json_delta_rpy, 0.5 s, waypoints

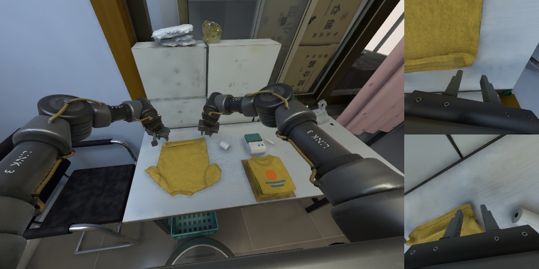R 705 -88 65, 34 7 -94, -17 -98 -13, 40. L 702 174 55, 34 -3 -94, 27 96 7, 40. Base. Camera 131 -8 649, 70 -7 -71, -9 -100 0

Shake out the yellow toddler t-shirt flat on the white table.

{"right": {"position": {"x": -50.3, "y": 7.6, "z": 44.3}, "rotation": {"roll": 0.9, "pitch": 2.7, "yaw": -2.6}}, "left": {"position": {"x": -0.9, "y": 11.1, "z": 25.7}, "rotation": {"roll": -0.2, "pitch": 0.0, "yaw": 0.4}}, "base": {"forward": 0.0, "left": 0.0, "turn_left": 0.1}}
